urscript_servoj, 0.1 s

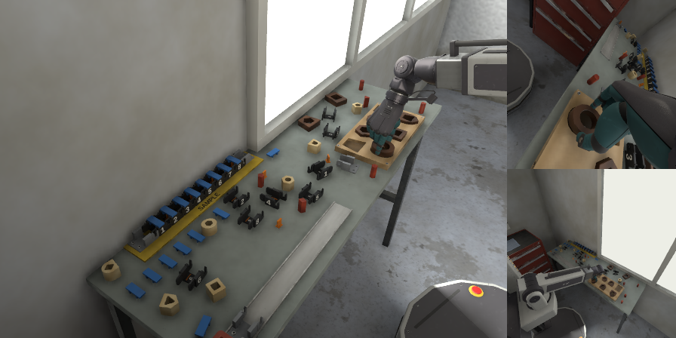R joints -2 71 54 28 -75 -109, 534 88 43, 9 -16 -98, -20 96 -17, 27, tips 15 13 122, 15 78 123, 7 33 70, -8 29 64, -17 31 56. Torso joints 689. Base. Camera -68 1010 761, 63 -46 -62, -59 -81 0
servoj([-0.0308, 1.2381, 0.054, 0.4893, -1.3127, -1.9101])
rq_move(182)
set_thumb([0.015, 0.013, 0.122])
set_index([0.015, 0.078, 0.123])
set_middle([0.007, 0.033, 0.070])
set_ring([-0.008, 0.029, 0.064])
set_little([-0.017, 0.031, 0.056])
set_torso([0.689])
set_base([0.000, 0.000, 0.0000])

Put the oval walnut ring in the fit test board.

servoj([-0.0345, 1.2351, 0.053, 0.4902, -1.3060, -1.9113])
rq_move(224)
set_thumb([0.016, 0.033, 0.118])
set_index([0.018, 0.052, 0.119])
set_little([-0.017, 0.031, 0.057])
set_base([0.000, 0.000, 0.0005])
